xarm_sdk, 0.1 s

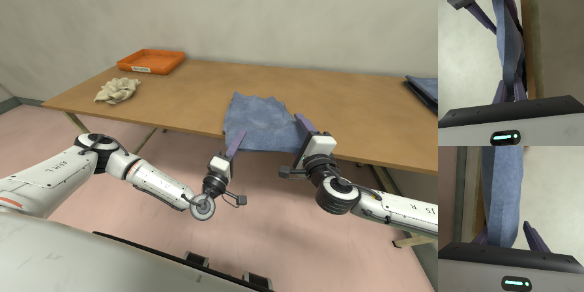R 582 -130 856, 97 19 -14, 14 3 99, 71. L 513 37 840, 96 -23 17, 16 -5 -99, 14. Base. Head 15 48. Camera 146 20 1184, 65 17 -74, 26 -97 0
right.set_servo_cartesian([582.0, -130.5, 856.5, 98.0, 0.1, 100.8])
right.set_gripper_position(473)
left.set_servo_cartesian([513.4, 37.5, 840.5, -80.2, -0.3, -103.7])
left.set_gripper_position(91)
base.move(0.0, 0.0, 0.0)
head.move(15.0, 47.9)

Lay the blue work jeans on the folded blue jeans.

right.set_servo_cartesian([582.1, -130.3, 856.6, 98.0, 0.1, 100.8])
right.set_gripper_position(380)
left.set_servo_cartesian([513.6, 37.6, 840.8, -80.2, -0.3, -103.7])
left.set_gripper_position(47)
base.move(0.1, 0.0, 0.0)
head.move(14.9, 47.9)
